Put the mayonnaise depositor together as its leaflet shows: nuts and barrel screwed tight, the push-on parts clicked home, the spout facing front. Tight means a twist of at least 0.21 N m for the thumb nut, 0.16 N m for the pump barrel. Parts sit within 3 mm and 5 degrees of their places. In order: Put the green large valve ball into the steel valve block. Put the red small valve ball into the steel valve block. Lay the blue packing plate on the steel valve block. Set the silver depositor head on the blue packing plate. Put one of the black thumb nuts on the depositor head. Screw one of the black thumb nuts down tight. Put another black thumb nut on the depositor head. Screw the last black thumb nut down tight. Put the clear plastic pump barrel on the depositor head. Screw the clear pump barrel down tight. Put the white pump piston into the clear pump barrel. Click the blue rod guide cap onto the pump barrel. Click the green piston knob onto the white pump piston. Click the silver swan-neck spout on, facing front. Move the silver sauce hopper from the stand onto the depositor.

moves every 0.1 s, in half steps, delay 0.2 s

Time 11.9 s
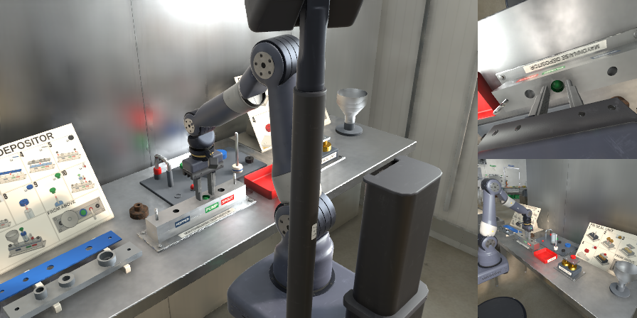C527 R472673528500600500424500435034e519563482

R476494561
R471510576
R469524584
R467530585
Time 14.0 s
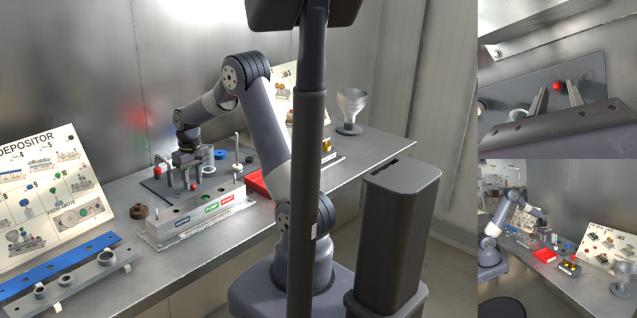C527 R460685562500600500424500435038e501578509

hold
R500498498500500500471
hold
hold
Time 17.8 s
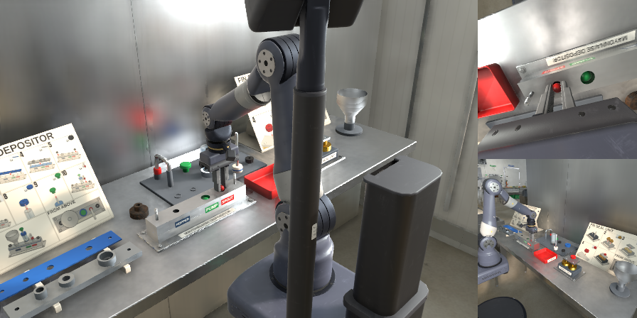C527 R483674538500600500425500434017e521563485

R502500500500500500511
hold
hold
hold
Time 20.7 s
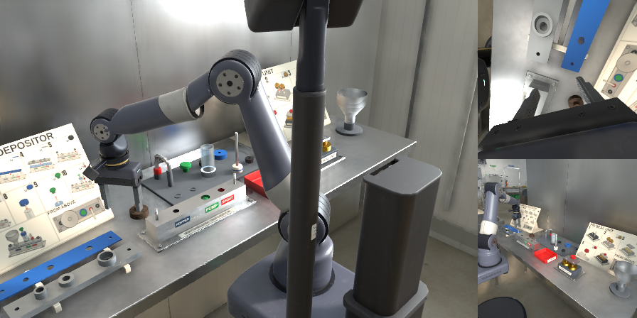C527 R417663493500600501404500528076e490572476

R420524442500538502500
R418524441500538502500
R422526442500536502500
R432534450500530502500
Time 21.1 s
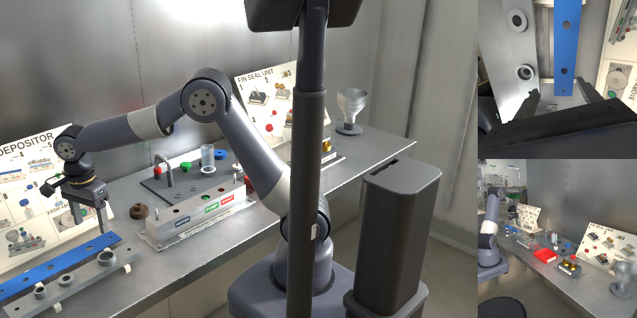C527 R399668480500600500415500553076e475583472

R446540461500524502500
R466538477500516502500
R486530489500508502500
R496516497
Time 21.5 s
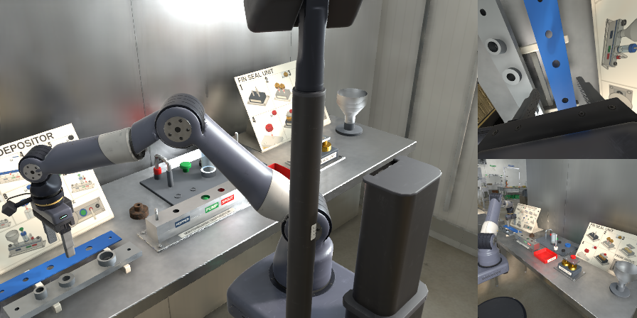C527 R384676471500600500428500570076e464594468

hold
hold
hold
hold
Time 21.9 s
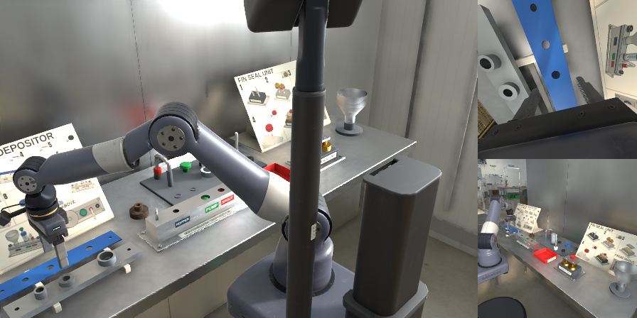C527 R383679470500600500430500571076e463595468

hold
R506502503
R507510505
R507518507
R505524507
R503520505
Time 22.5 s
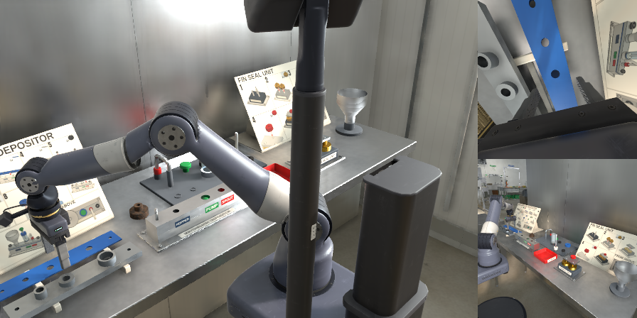C527 R384682471500600500430500571076e463595469

R502514502
R502508500
hold
hold
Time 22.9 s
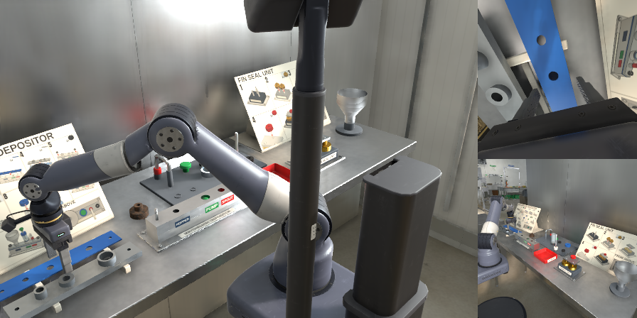C527 R384685471500600500430500571076e462596469

R502498500500500498469
hold
hold
hold
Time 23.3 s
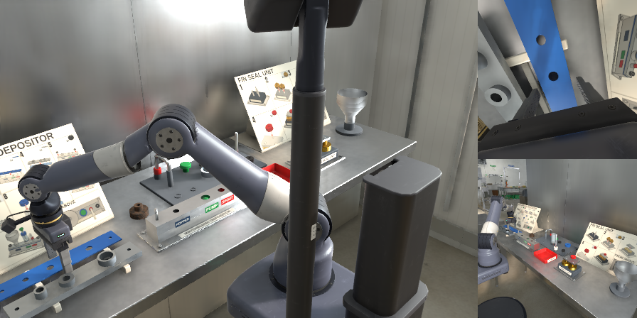C527 R384686471501600500430500571066e462596469

hold
hold
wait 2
R504482501
R506464503500498502500
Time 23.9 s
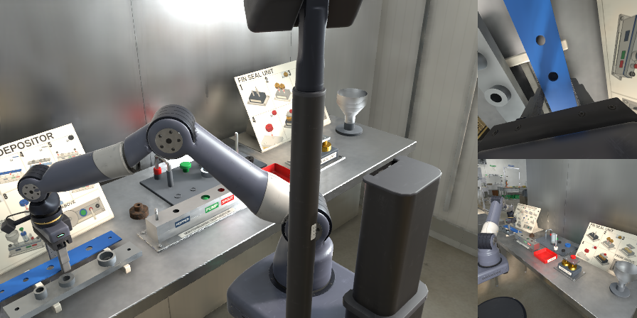C527 R384686471501600500430500571055e462596469

R519444508500486502500
R538434516500468500500
R562440526500442500500
R584454537500422498500
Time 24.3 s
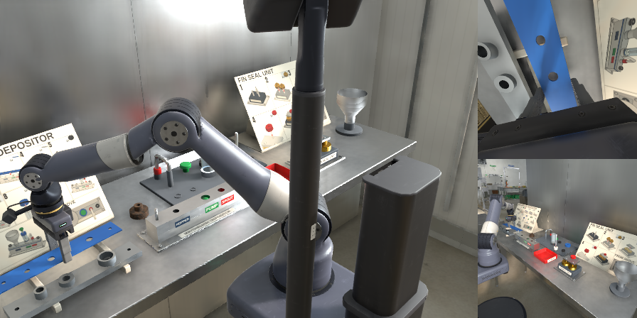C527 R388675473500600500422500562055e468590470

R597462544500410498500
R601466544500406498500
R603468547500404498500
R601470546500404498500
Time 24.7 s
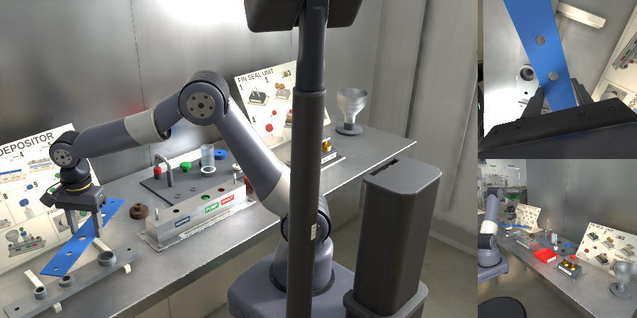C527 R407667481499600500400499503055e484576473

R603472547500404498500
R601476544500406498500
R601482544500404498500
R603490547500404498500
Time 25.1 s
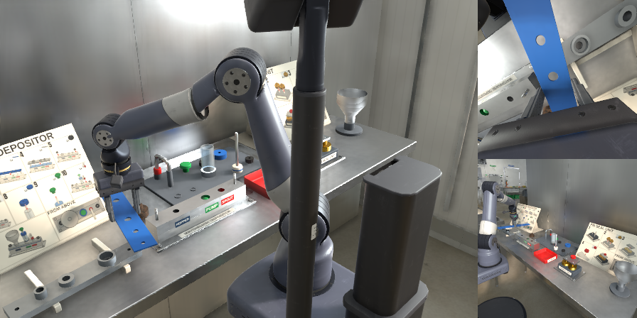C527 R429662491499600500423499436055e503566474

R603496547500404498500
R601498546500404498500
R603498547500402498500
R601500546500406498500
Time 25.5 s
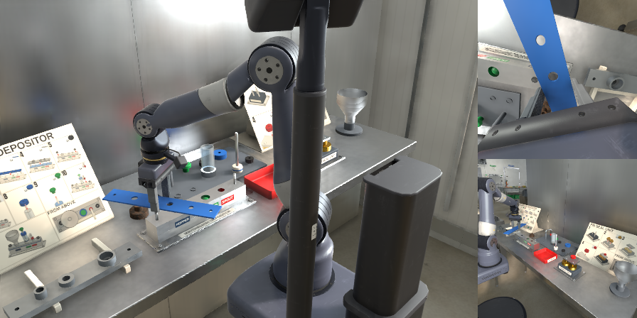C527 R451661500499600500486500401055e520562473

R599504546500408498500
R588508540500418498500
R567512531500438498500
R543512521500460498500
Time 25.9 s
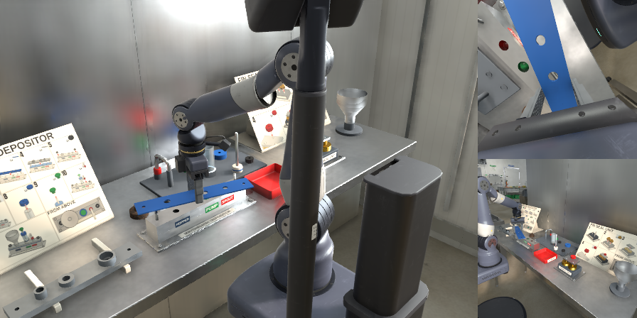C527 R472662509499600499551500414055e532561469

R520506510500480498500
hold
hold
hold
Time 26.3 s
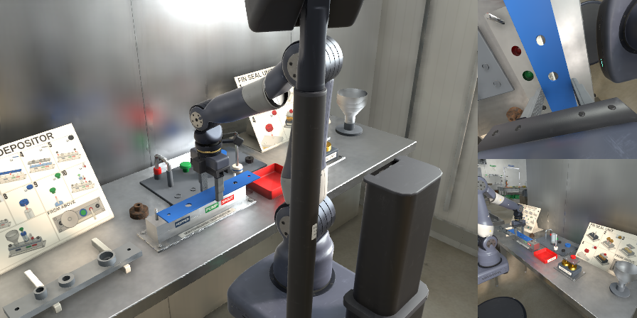C527 R478664511500600499566500425055e534561468

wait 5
R500500502
hold
hold
hold
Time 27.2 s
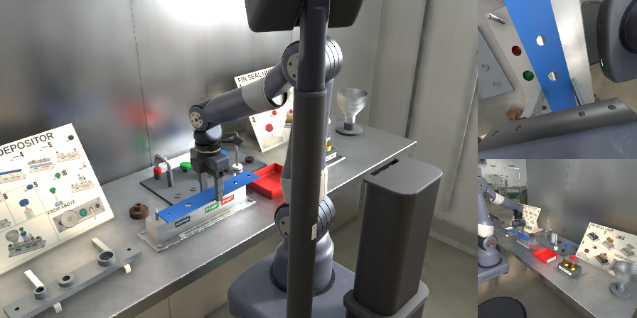C527 R478664512500600499566499425055e533561468

R494500509
R486500522
R471500535
R463502546
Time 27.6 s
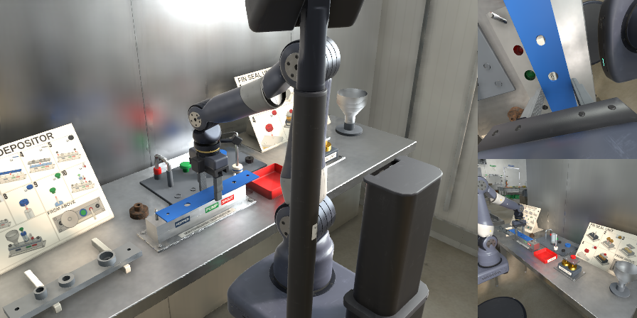C527 R476664514500600499566499425055e531561470

R463504546
R470506539
R481510525
R492512509
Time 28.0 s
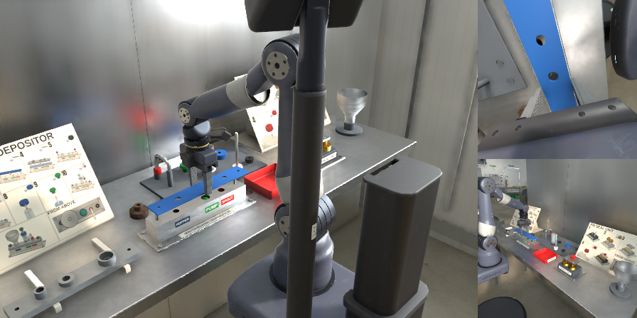C527 R468665523500600499566499425055e522562478

R500512502
R502512500
R500510500
R500506500
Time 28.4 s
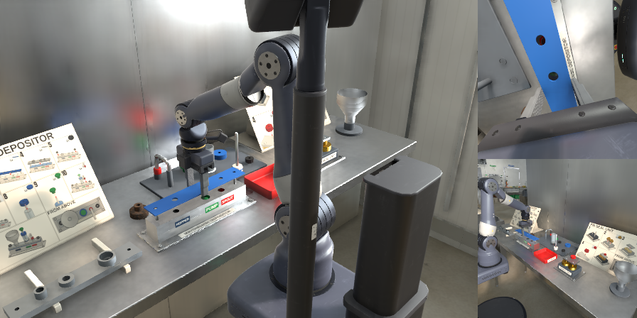C527 R467668524500600499566499425055e520563479

hold
hold
hold
R502508500
R502516500
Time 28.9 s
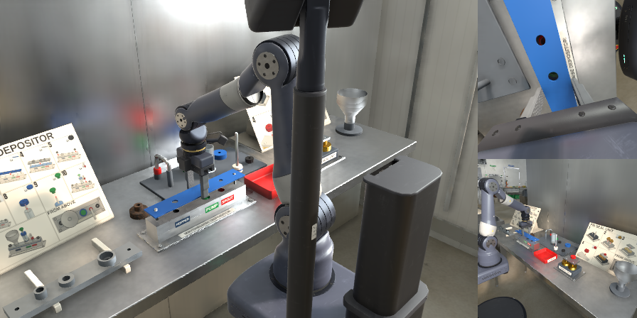C527 R467669524500600499566499425055e520563480

R500524500
R500528500
R502524502
R502512502
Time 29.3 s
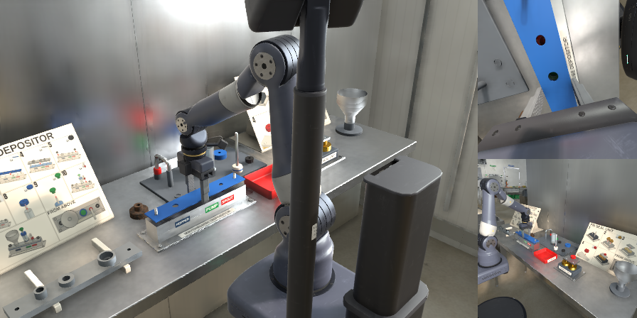C527 R467674524500600499566499425055e517563482

R500504500
hold
hold
R500504500502500500516
hold
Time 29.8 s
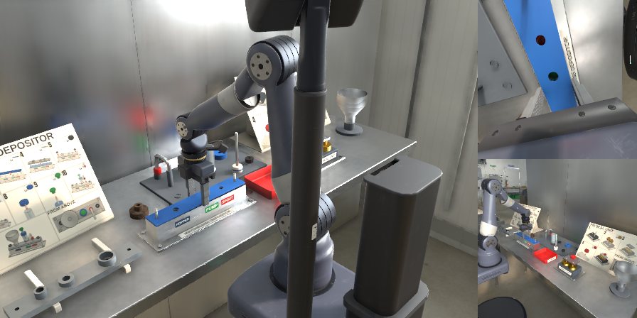C527 R467675524500600499566499425055e516564483

hold
R502502498
hold
hold
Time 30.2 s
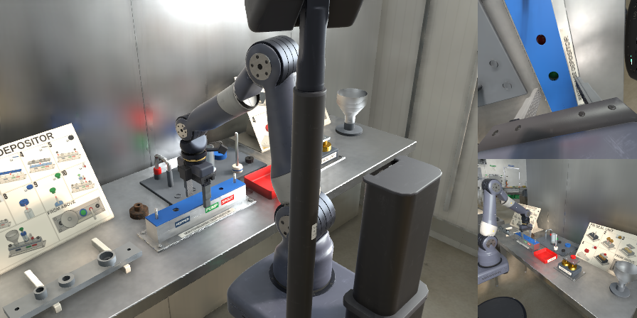C527 R467676524500600500566500425071e516564483

hold
R502486500
R499474496
R487464483
R472464468500500500505
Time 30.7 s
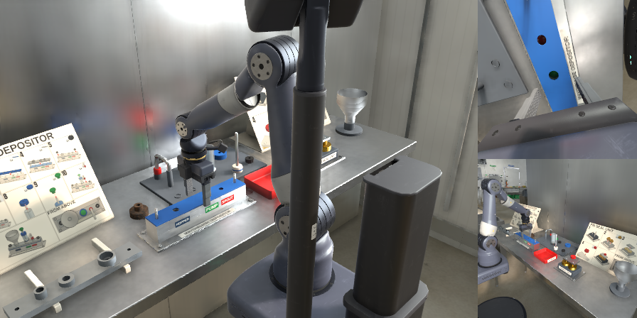C527 R467673524500600500566500425071e518563481

R455476450
R440492433500498500500
R431502423
R428504423498498502500
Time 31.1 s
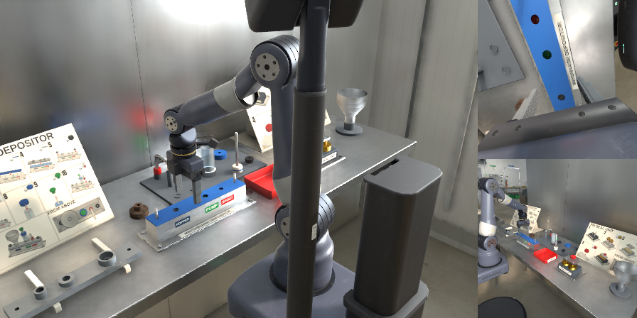C527 R457668514500600500567500425076e517563478

R429504423498498502500
R429506423
R430506421500498502500
R428506421
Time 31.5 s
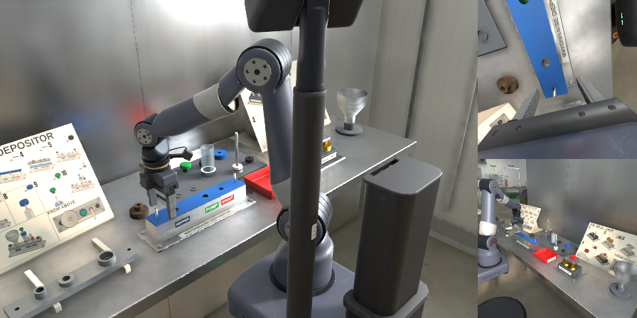C527 R442669497500600500568500426076e508565476

R430506421500498502500
R429506423
R429506423
R429506423498498500500
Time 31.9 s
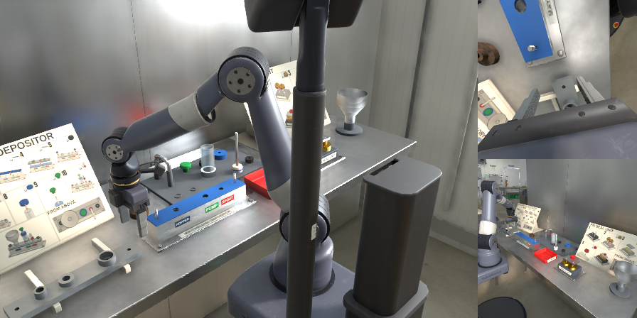C527 R426670481500600501568500427076e497569472

R430506421
R431508423500498502500
R438510431
R448512443
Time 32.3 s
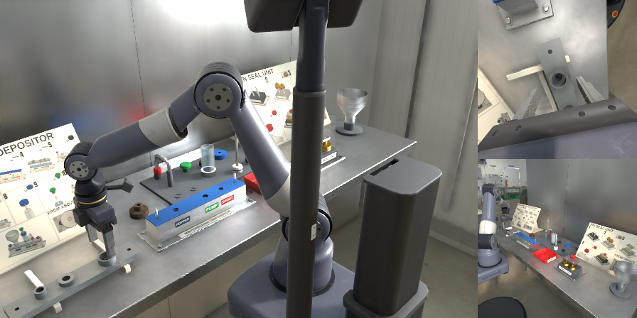C527 R410672464500600500569500428076e484575466

R465514461
R480512476
R494506491
hold
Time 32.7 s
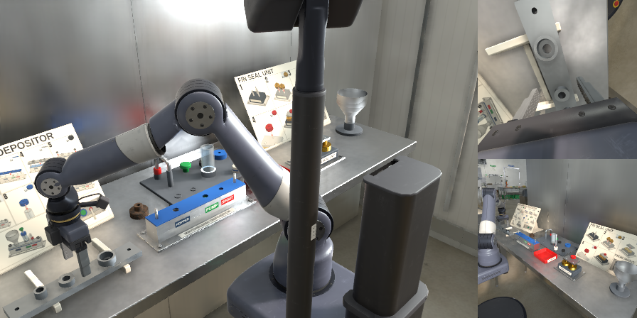C527 R401674455500600500570500428076e477581462

R502500502500498500500
hold
hold
hold
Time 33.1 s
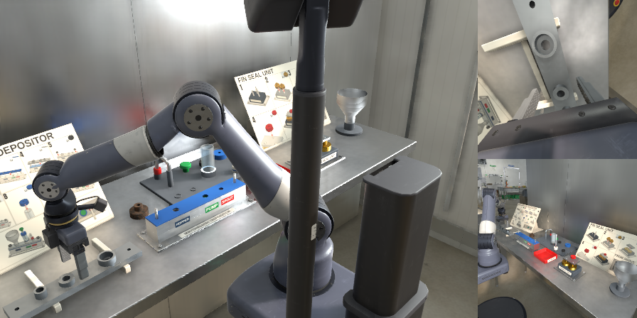C527 R401675454500600500570500429076e477581462

hold
hold
R504496501
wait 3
R502508500
R502518500
R502530500
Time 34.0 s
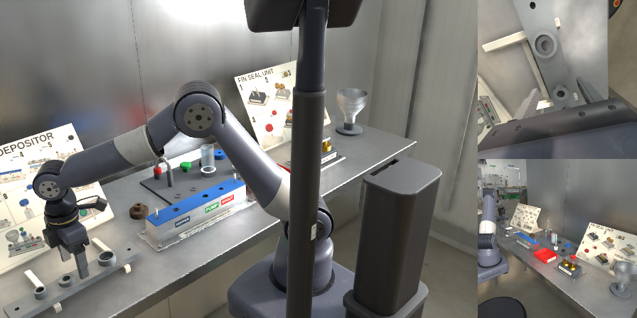C527 R401675454500600500570500429076e477581462

R502538500498502502500
R502532500
R504522501500500500500
R502510500
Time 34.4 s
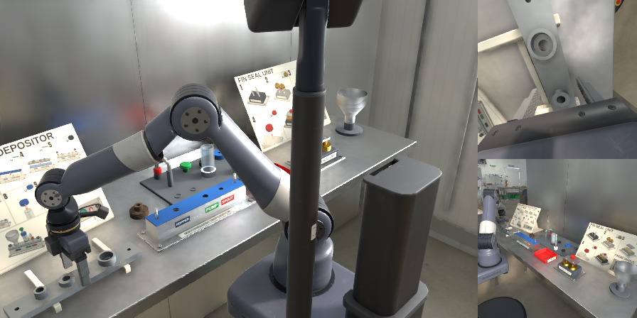C527 R401682454500600499570500428076e474583462

hold
hold
R502498500500500500469
hold
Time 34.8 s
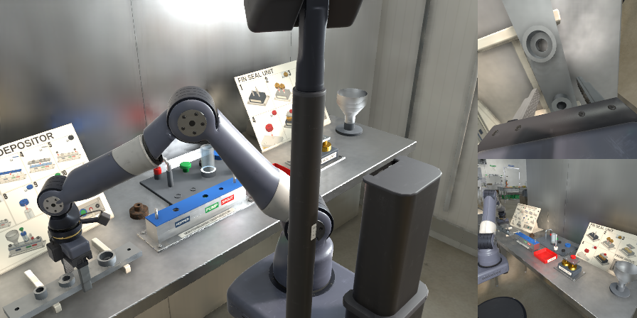C527 R401684454500600500570500428076e474584461

hold
hold
hold
hold
